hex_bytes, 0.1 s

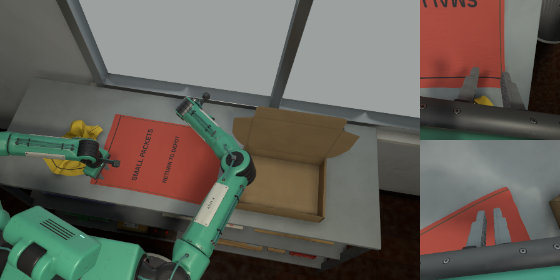R -3 1373 767, 41 90 14, 83 -31 -47, 12. L -435 1371 549, 1 100 1, -40 1 -92, 33. Base. Camera 1457, 0 89 45, 100 0 0

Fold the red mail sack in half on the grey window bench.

7E97657A78C77597B0C388CA8037E88017FD653AC1800800800
